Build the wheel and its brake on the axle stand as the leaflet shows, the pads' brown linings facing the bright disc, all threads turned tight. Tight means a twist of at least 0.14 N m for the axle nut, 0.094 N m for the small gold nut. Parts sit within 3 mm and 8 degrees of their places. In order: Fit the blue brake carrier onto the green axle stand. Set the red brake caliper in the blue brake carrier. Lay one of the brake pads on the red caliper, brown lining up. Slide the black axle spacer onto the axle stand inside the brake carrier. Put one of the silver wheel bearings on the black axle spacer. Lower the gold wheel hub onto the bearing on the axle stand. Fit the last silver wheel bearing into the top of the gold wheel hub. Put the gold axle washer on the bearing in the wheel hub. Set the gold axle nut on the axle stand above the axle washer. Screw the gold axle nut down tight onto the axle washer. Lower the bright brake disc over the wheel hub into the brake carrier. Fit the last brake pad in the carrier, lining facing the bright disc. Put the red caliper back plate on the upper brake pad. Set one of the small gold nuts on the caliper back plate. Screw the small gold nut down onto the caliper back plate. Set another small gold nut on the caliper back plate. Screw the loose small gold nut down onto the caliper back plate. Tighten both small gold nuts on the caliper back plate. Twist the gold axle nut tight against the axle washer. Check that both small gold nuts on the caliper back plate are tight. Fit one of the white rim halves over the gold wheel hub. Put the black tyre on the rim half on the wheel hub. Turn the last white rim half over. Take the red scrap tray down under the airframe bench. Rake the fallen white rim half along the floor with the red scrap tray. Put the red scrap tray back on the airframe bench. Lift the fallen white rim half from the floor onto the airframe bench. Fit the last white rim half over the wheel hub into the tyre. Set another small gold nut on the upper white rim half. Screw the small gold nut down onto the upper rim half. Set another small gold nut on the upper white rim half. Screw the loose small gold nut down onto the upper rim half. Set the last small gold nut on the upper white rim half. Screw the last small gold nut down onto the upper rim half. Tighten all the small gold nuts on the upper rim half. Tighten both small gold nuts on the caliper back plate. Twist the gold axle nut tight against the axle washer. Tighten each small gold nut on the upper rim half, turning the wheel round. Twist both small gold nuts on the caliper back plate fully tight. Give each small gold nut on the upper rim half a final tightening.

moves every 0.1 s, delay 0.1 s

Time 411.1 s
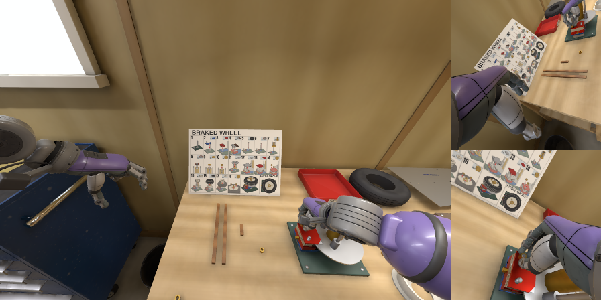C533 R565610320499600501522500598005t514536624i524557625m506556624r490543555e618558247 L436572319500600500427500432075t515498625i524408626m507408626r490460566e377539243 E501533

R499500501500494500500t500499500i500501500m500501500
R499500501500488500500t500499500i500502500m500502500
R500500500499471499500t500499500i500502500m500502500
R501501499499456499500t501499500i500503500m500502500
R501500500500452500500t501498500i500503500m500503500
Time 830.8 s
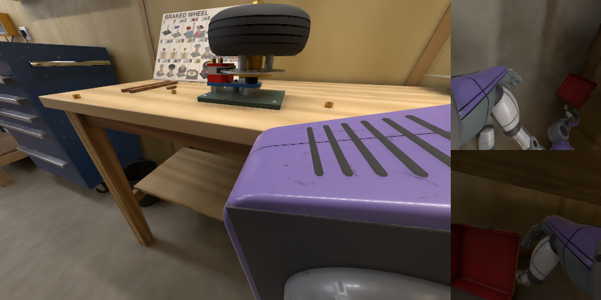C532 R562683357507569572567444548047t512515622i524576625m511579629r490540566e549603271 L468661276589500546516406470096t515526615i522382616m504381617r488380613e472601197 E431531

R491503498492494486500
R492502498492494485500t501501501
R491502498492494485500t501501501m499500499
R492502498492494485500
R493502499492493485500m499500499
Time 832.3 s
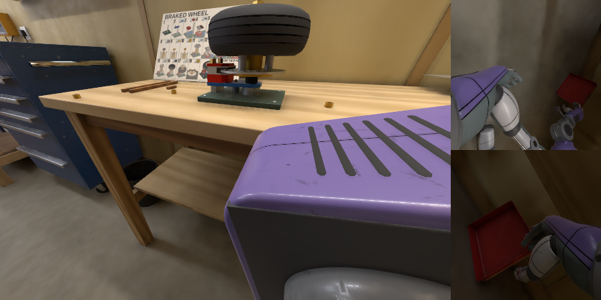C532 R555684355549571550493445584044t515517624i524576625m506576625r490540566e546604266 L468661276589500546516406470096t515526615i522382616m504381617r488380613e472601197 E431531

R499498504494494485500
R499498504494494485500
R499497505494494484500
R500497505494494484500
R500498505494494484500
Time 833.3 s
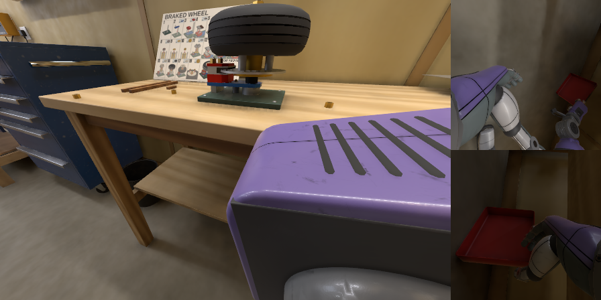C532 R556680360573546550453481586044t515517624i524576625m506576625r490540566e544604268 L468661276589500546516406470096t515526615i522382616m504381617r488380613e472601197 E431531

R500497505496496488500
R500498504496496490500
R500498503497497492500e502499503
R501498502498498493500
R500499502499498495500
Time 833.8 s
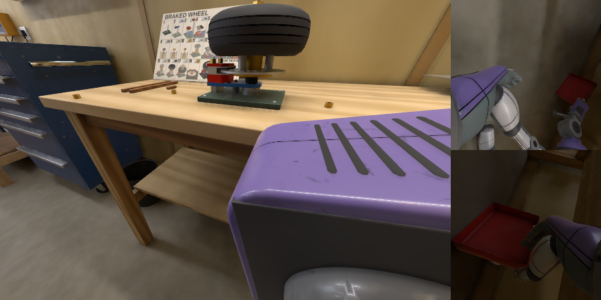C532 R556679363577535553444497583044t515517624i524576625m506576625r490540566e544605269 L468661276589500546516406470096t515526615i522382616m504381617r488380613e472601197 E431531

R500500501499499497500
hold
hold
hold
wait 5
R507503504
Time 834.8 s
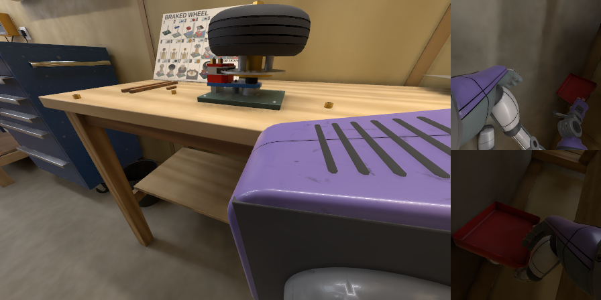C532 R556679363578533554443500582044t515517624i524576625m506576625r490540566e544605270 L468661276589500546516406470096t515526615i522382616m504381617r488380613e472601197 E431531

R514506509
R516506511501500499500
R514505510
R511505508
R509504507
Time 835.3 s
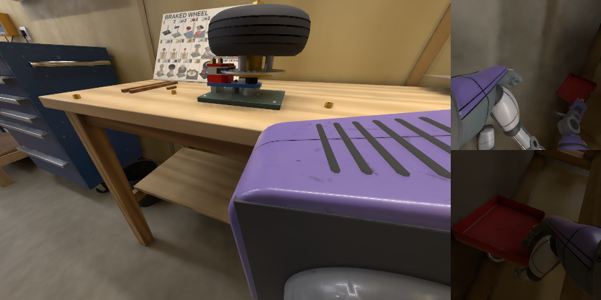C532 R563681367578531554443500582044t515517624i524576625m506576625r490540566e545604277 L468661276589500546516406470096t515526615i522382616m504381617r488380613e472601197 E431531

R508504506
R507503506
R505502503
hold
hold
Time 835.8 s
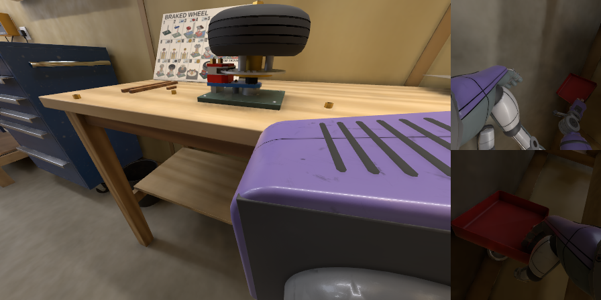C532 R566683370578532554443500582044t515517624i524576625m506576625r490540566e545603284 L468661276589500546516406470096t515526615i522382616m504381617r488380613e472601197 E431531

hold
Rt500503500i499497500m500498500
Rt500505500i499495500m500496500
Rt500505500i500495500m500496500
Rt500505500i500495500m500496500
Rt500504500i500495500m500496500
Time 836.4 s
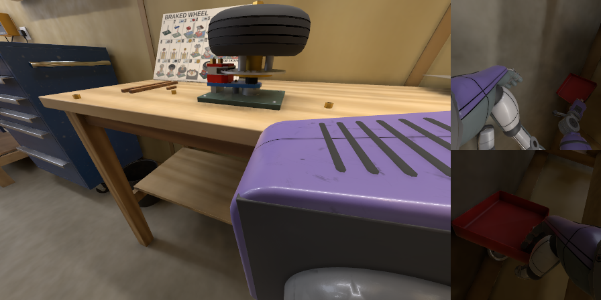C532 R566683370578532554443500582035t515522625i524571625m506572625r490540566e546603283 L468661276589500546516406470096t515526615i522382616m504381617r488380613e472601197 E431531

Rt500505500i500495500m500496500
Rt500505500i500495500m500496500
Rt500505500i500495500m500496500
Rt500505500i500495500m500496500
Rt500505500i500495500m500496500
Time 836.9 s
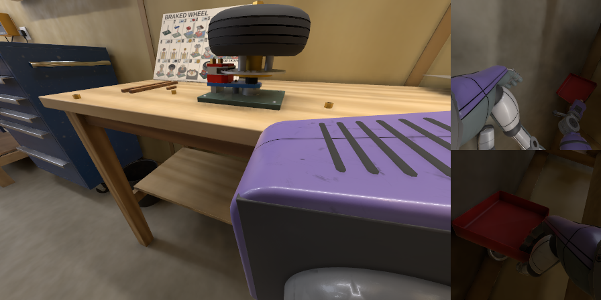C532 R566683369578532554443500582021t515529625i524563625m506566625r490540566e546603283 L468661276589500546516406470096t515526615i522382616m504381617r488380613e472601197 E431531

Rt500505500i500495500m500496500
Rt500505500i500495500m500496500
Rt500505500i500495500m500496500
Rt500505500i500494500m500496501
Rt499505500i500494500m500496501
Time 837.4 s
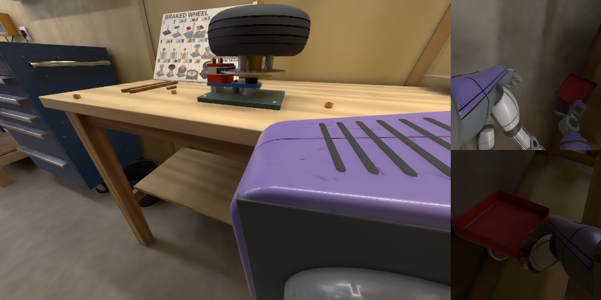C532 R566683369578532554443500582006t516536625i524555626m506559625r490540566e546603283 L468661276589500546516406470096t515526615i522382616m504381617r488380613e472601197 E431531

Rt499505500i500497500m500495500
Rt500501499i500499499m500494499
Rt501509497i499493497m500497498
Rt502523491i497488496m499492496r500501498
Rt504536483i495484493m499488493r500500497
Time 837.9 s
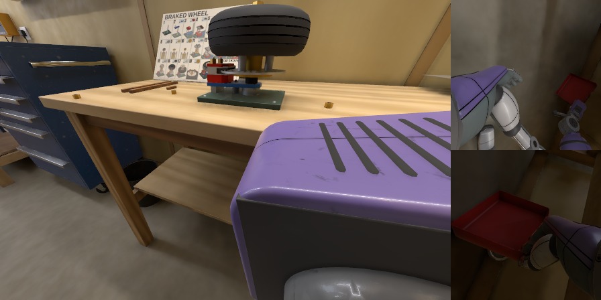C532 R566683369578532554443500582000t515537625i524550626m506553624r490540566e545603283 L468661276589500546516406470096t515526615i522382616m504381617r488380613e472601197 E431531

Rt505540479i494482492m499487492r500500497
Rt505538479i493481491r500500497
Rt505537480r500500497
Rr500500497
R500500501
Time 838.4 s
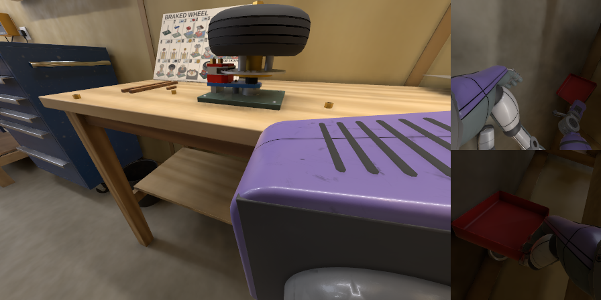C532 R566683369578532554443500582000t514539625i525551626m503551624r490540561e546603283 L468661276589500546516406470096t515526615i522382616m504381617r488380613e472601197 E431531

Rr500501497
hold
hold
R499498498t505537480r500501498
R498496496
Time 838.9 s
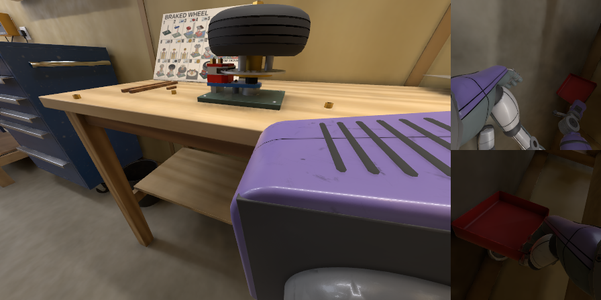C532 R566683370578532554443500582000t515539625i525551626m503551624r490541557e545603284 L468661276589500546516406470096t515526615i522382616m504381617r488380613e472601197 E431531

R499496495
R499495496i493480490m502487492r499501500
hold
hold
hold
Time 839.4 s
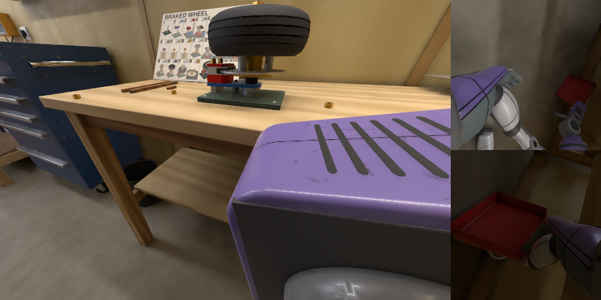C532 R565681368578532554444500583000t514540625i524551626m504552624r489543556e547603278 L468661276589500546516406470096t515526615i522382616m504381617r488380613e472601197 E431531

hold
B500503500
B500508500
B500514500
B500520500
B500526500
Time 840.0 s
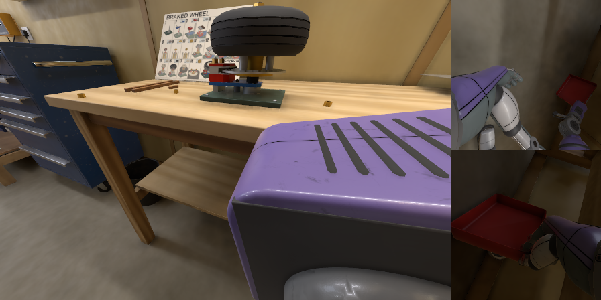C532 R565681368578532554443500582000t514540625i524551626m504552624r489543556e547603279 L468661276589500546516406470096t515526615i522382616m504381617r488380613e472601198 E431531

R500499499500499500500 B500530500
B500532500
B500535500
B500537501
B500538501
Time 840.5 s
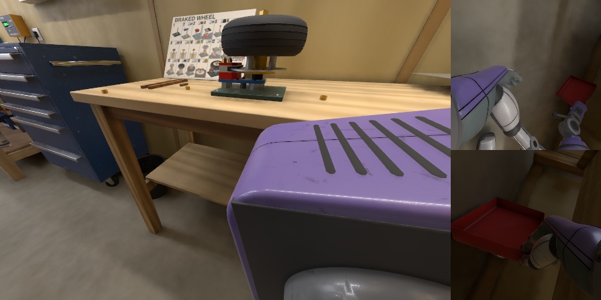C532 R565681367578532554443500582000t515540624i524552626m504552624r489543556e548603280 L468661276589500546516406470096t515526615i522382616m504381617r488380613e473601199 E431531

B500536500
B500536500
B500533500
B500530500
Rt504536480i493478489m501485491 B500525500
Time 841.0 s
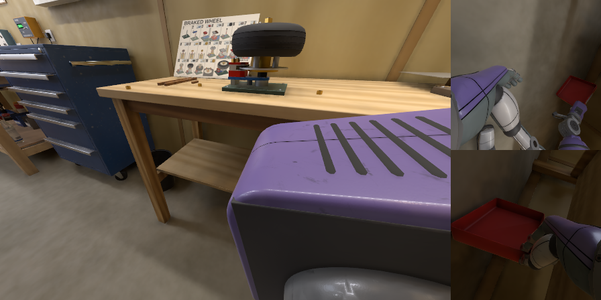C532 R566681368578531554443500582000t515540624i524552626m504552624r489543556e548603280 L468661276589500546516406470096t515526615i522382616m504381617r488380613e473601198 E431531

B500520500
B500515500
B500509500
hold
hold
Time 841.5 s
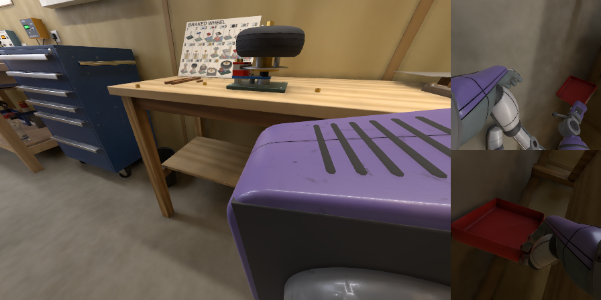C532 R566681368578532554443500582000t514540624i524552626m504552624r489543556e547603278 L468661276589500546516406470096t515526615i522382616m504381617r488380613e472601197 E431531

R499500499
R495500496500503500500
R490500493501507500500
R487500492501508501500
R487500492501508501500
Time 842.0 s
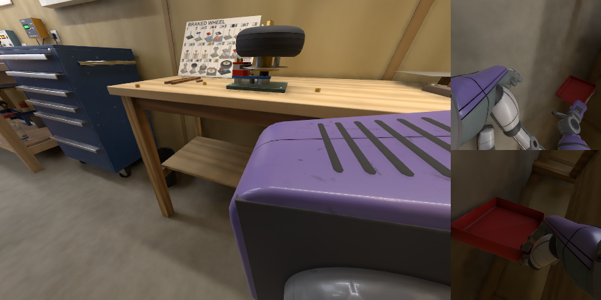C532 R563681366581531549448499586000t514540624i524551626m504552624r489543556e544604277 L468661276589500546516406470096t515526615i522382616m504381617r488380613e472601197 E431531

R488500492501509500500
R487500492501509500500
R488501491501508500500
R487500491501508500500
R487500492501509501500
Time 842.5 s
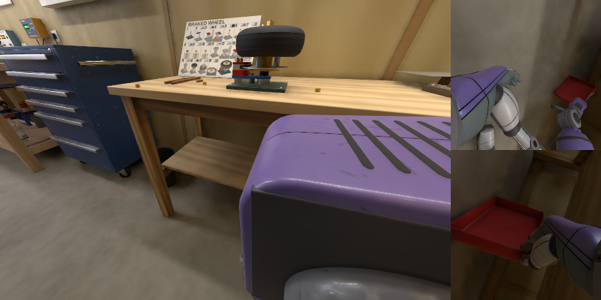C532 R557681361587531537462497592000t514540624i524551626m504552624r489543556e535605276 L468661276589500546516406470096t515526615i522382616m504381617r488380613e472601197 E431531

R488500492501509501500
R490501493501507500500
R491502494501506500500
R494503496501504500500
R495503498500503500500
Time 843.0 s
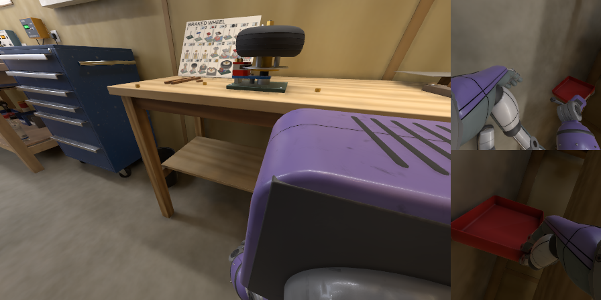C532 R551682357591532526474495597000t514540624i524551626m504552624r489543556e527605278 L468661276589500546516406470096t515526615i522382616m504381617r488380613e472601197 E431531

R498502499500502500500t504535481i493477488
hold
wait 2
Rt501519492i497488495m501492495
Rt501500500i501500500m500499500
Rt500499500i500501500m500501500
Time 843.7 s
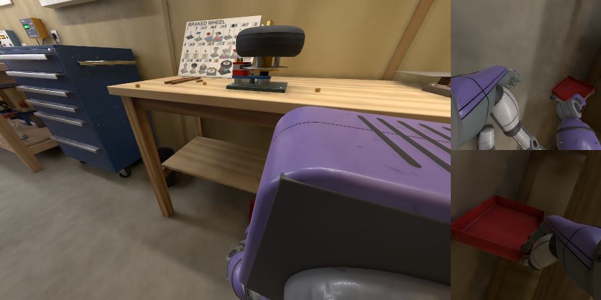C532 R551682356592532524476495597000t514539625i524551626m505552624r489543556e525605280 L468661276589500546516406470096t515526615i522382616m504381617r488380613e472601197 E431531

Rt500499500i500502500m499502500
Rt499499499i499502500m499502500
Rt500499499i500503500m499503500
Rt500493499i500512500m500509500r500499504
Rt500488500i500516501m501515501r501498506
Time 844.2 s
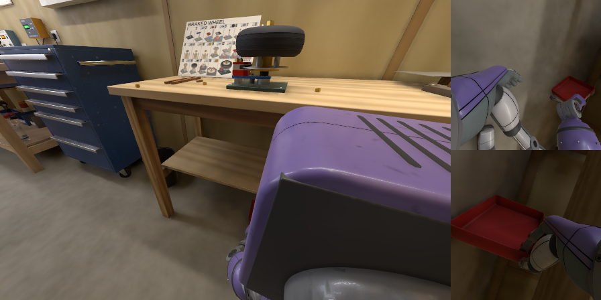C532 R551682356592532524476495597005t514536624i524555626m504556624r489543556e525605280 L468661276589500546516406470096t515526615i522382616m504381617r488380613e472601197 E431531

Rt501485500i499516499m502518501r501498507
Rt501484500i499515499m502520501r500499505
Rt500484500i500516499m501518500r500499504
Rt500483500i500517500m501518500r500500502
Rt500483500i500517500m500517500
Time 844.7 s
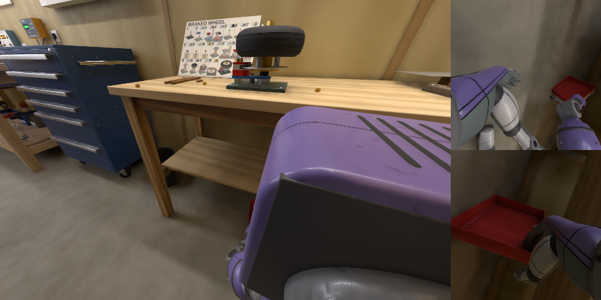C532 R551682356592532524476495597055t515513624i524582626m506585625r490540565e525605280 L468661276589500546516406470096t515526615i522382616m504381617r488380613e472601197 E431531

Rt500485500i500514500m500513500
Rm500506500
Rm500501500
Rm500499500
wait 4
Re508500503
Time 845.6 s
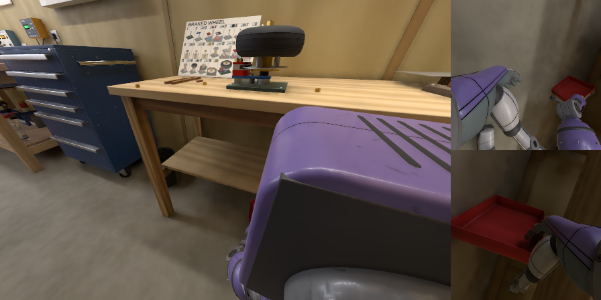C532 R551682356592532524476495597089t515495624i524599626m506599626r490540566e525605280 L468661276589500546516406470096t515526615i522382616m504381617r488380613e472601197 E431531

Re513500505
Re513499506
Re511499506
Re511499507
Re511498508
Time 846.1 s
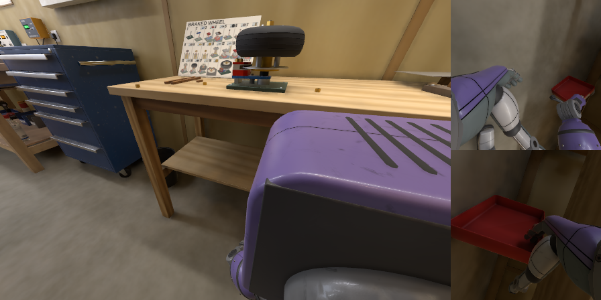C532 R551682356592532524476495597089t515495624i524599626m506599626r490540566e530605282 L468661276589500546516406470096t515526615i522382616m504381617r488380613e472601197 E431531

Re510498509
Re509497510
Re507497510
R498500500
R495499499
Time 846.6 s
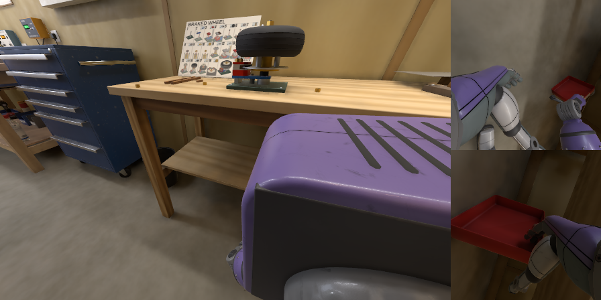C532 R550682356592532524476495597089t515495624i524599626m506599626r490540566e535604287 L468661276589500546516406470096t515526615i522382616m504381617r488380613e472601197 E431531

R489497498
R484495497
R478493496
R474491495500499500500
R473485498501496501500e507501492
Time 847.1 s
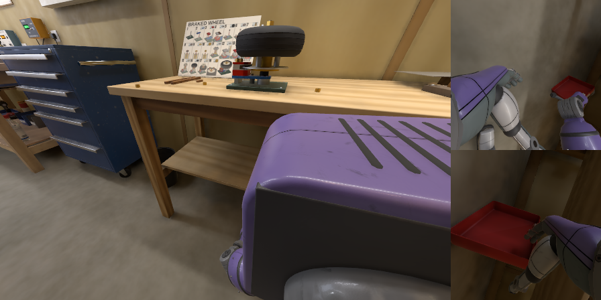C532 R543680355592532524476495597089t515495624i524599626m506599626r490540566e534604285 L468661276589500546516406470096t515526615i522382616m504381617r488380613e472601197 E431531

R475480502502493502500e517500493
R486479508504489502500
R499482513505485502500
R508484515504483502500
R512485516503482502500
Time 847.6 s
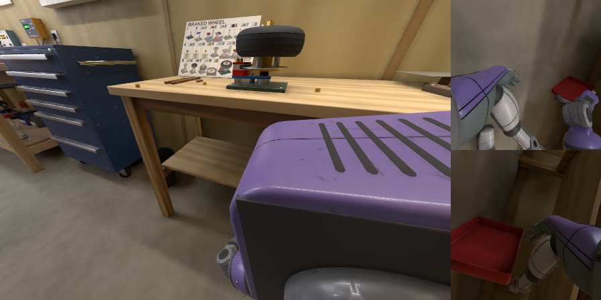C532 R535671359584533542459489591089t515495624i524599626m506599626r490540566e543604282 L468661276589500546516406470096t515526615i522382616m504381617r488380613e472601197 E431531

R513488513501482501500
R513490512500481501500
R512492509498482500500
R512494506496483500500
R511495502494483499500
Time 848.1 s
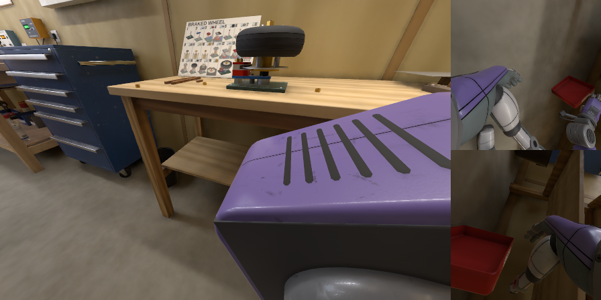C532 R541665366566535567433488573089t515495624i524599626m506599626r490540566e564596284 L468661276589500546516406470096t515526615i522382616m504381617r488380613e472601197 E431531

R510497499493483498500
R509498497492484497500
R509500495491486497500
R509501492489486496500
R509502489488487495500
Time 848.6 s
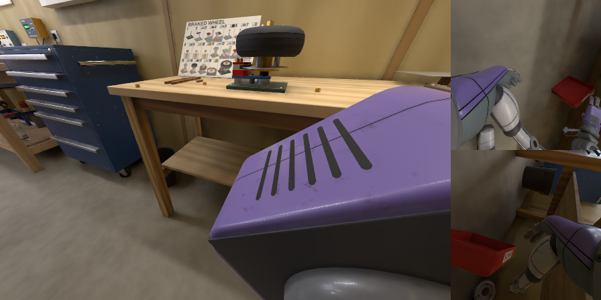C532 R545664365547543577414500552089t515495624i524599626m506599626r490540566e580584288 L468661276589500546516406470096t515526615i522382616m504381617r488380613e472601197 E431531

R508504487488488495500
R510505485488489494500
R511505484488490493500
R511505484489492493500
R510505486490494494500
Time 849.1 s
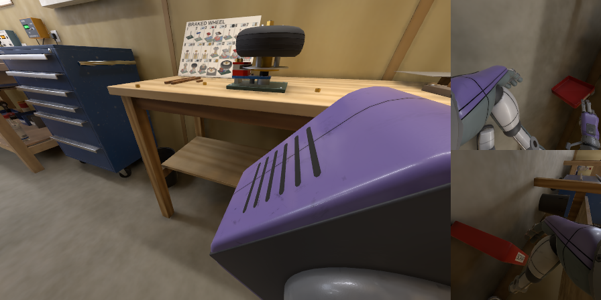C532 R549667357536556575407519531089t515495624i524599626m506599626r490540566e589572293 L468661276589500546516406470096t515526615i522382616m504381617r488380613e472601197 E431531

R510505487491495494500
R509504488493496495500
R508503490494497496500
R506501494496498497500
R504501497498499498500
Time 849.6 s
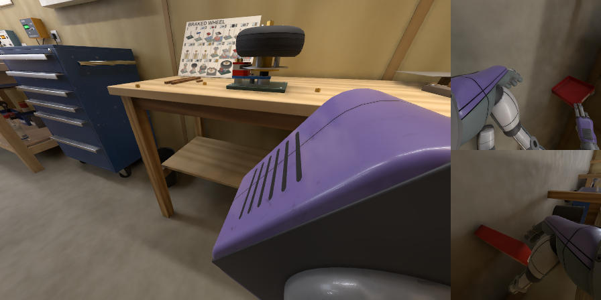C532 R554669351536562570407531520089t515495624i524599626m506599626r490540566e592565298 L468661276589500546516406470096t515526615i522382616m504381617r488380613e472601197 E431531

R502501498499500499500
hold
hold
hold
R496504505
R493509510
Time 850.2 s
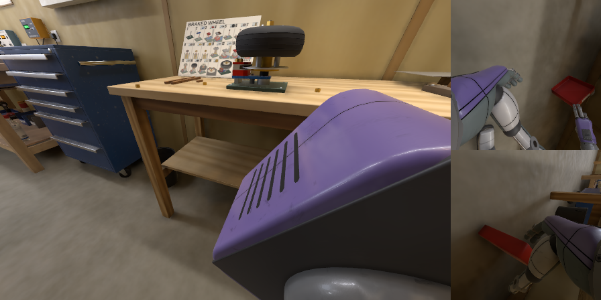C532 R555670350537563569408533519089t515495624i524599626m506599626r490540566e592564299 L468661276589500546516406470096t515526615i522382616m504381617r488380613e472601197 E431531

R493511511
R496511511
R498510510
R499510509499500499500e493510500
R500510509
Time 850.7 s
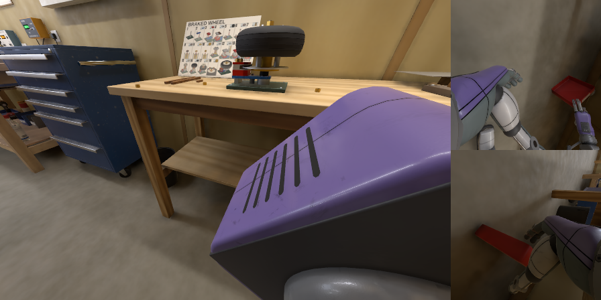C532 R552675355537563569408533519089t515495624i524599626m506599626r490540566e588570301 L468661276589500546516406470096t515526615i522382616m504381617r488380613e472601197 E431531

R500510510
R500510510
R500509509
R499505505
R500502502
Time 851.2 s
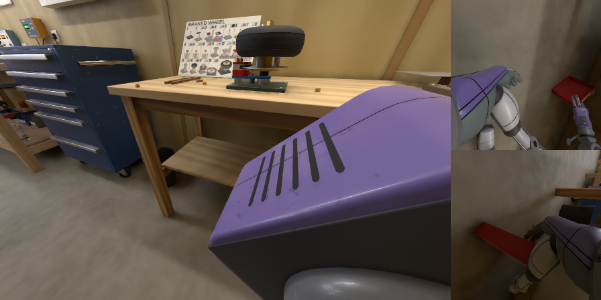C532 R552680360537563568408534519089t515495624i524599626m506599626r490540566e584575301 L468661276589500546516406470096t515526615i522382616m504381617r488380613e472601197 E431531

hold
R500500500
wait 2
Rt500505500i500496500m500496500
hold
Rt500505500i500496500m500495500
